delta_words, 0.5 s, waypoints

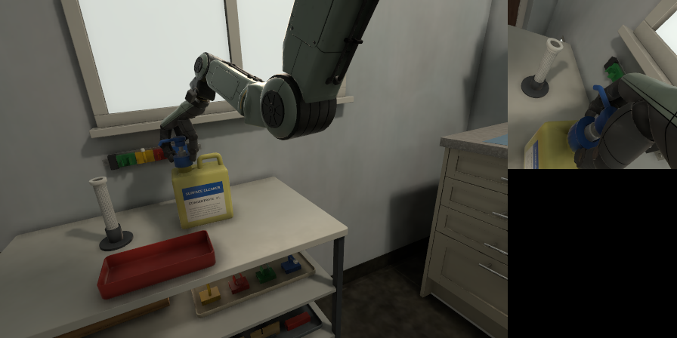R -231 196 730, 0 100 0, -94 0 33, 46, tips 20 22 149, 31 88 150, 8 87 150, -14 52 68. Camera 414, -3 33 94, 100 8 0

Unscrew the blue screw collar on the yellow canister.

R right 1 cw 1 open 2t500499500i500501500m500501500r500500500
